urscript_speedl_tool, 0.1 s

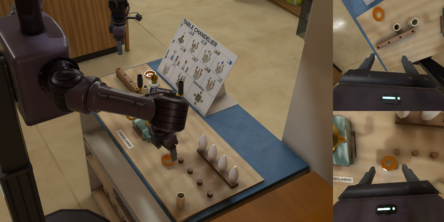R 12 1149 1192, 15 98 13, 65 0 -76, 78. L -197 1014 1728, 0 100 0, 1 0 -100, 78. Base. Camera 2022, 1 62 78, 100 -1 0

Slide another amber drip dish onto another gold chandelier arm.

speedl(in_tool([-0.003, 0.007, 0.087, -0.04, 0.06, -0.10]), a=5) # right
rq_move(74) # right
speedl(in_tool([0.000, 0.000, 0.000, 0.00, 0.00, 0.00]), a=5) # left
rq_move(75) # left
set_base([0.000, 0.000, 0.00])
